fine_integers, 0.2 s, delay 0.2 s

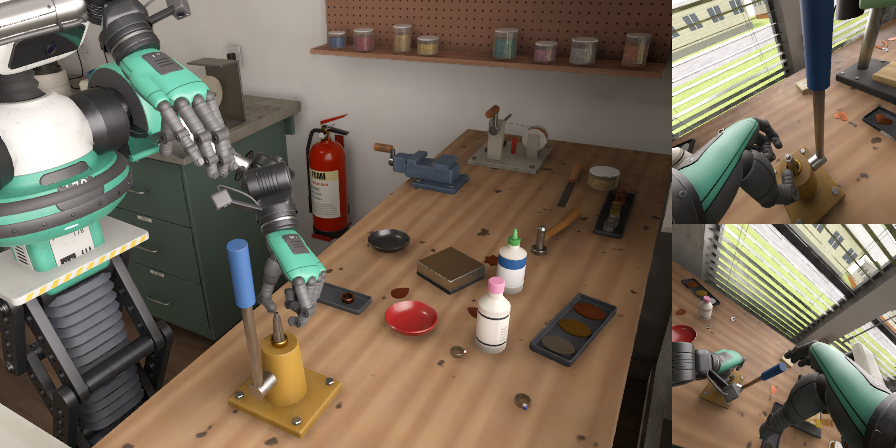R 431 -6 432, 0 0 -100, 100 0 0, 96, tips 15 -12 123, 21 106 124, 4 106 125, -13 107 122, -28 104 102. L 495 51 154, -6 -35 -94, -99 16 0, 21, tips 17 -22 107, 17 -72 108, 6 -44 74, -10 -40 66, -21 -39 60. Camera 985 -458 680, -53 71 -46, 82 57 -5
43084,-644,43184,-22207,-22206,-30,9600,1492,-1201,12307,2112,10562,12425,393,10631,12533,-1256,10666,12164,-2816,10434,10224,49510,5065,15419,18405,-21711,3296,2070,1667,-2199,10655,1661,-7176,10788,615,-4363,7438,-1000,-4027,6578,-2132,-3938,5957

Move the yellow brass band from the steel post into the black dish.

43055,-627,43217,-22205,-22209,-33,9600,1492,-1200,12307,2112,10562,12425,393,10631,12533,-1256,10666,12164,-2816,10434,10224,49139,4506,12538,18393,-21713,3299,2057,1629,-2185,10706,1637,-7186,10791,615,-4363,7448,-1003,-4026,6587,-2100,-3942,5963
